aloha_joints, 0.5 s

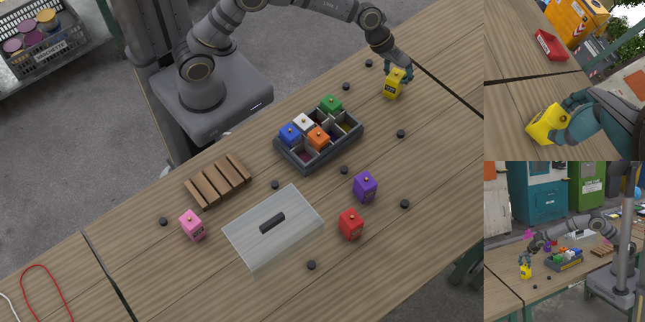R joints -73 38 -21 80 -17 36 51, 405 452 77, 0 0 -100, 94 33 0, 36, tips 13 14 105, 20 63 105, 6 63 105. Torso joints 521. Base. Camera 1025 -375 1285, -47 23 -85, 57 81 -10
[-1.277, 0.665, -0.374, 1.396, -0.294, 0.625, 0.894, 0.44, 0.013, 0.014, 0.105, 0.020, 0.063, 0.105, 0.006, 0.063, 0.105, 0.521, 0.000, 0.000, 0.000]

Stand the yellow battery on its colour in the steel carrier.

[-1.079, 0.392, -0.214, 1.484, -0.188, 0.666, 0.438, 0.25, 0.014, 0.029, 0.102, 0.019, 0.055, 0.103, 0.005, 0.056, 0.103, 0.521, 0.000, 0.000, 0.000]
